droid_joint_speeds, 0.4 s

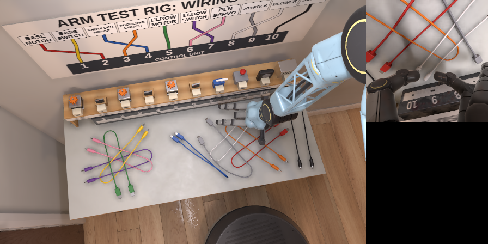R joints 4 59 2 119 -2 -10 -68, 630 -18 46, 21 2 -98, 38 92 10, 29, tips 0 -27 157, 30 125 157, 0 25 160, -30 122 159. Torso joints 766. Base. Camera 362 338 1157, 28 -8 -96, -27 -96 0

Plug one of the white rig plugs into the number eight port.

[0.07, 0.00, 0.00, 0.02, 0.02, -0.03, 0.05, 0.81, 0.000, 0.000, 0.000, 0.000, 0.000, 0.000, 0.000, 0.000, 0.000, 0.000, 0.000, 0.000, 0.000, 0.000, 0.000, 0.000]
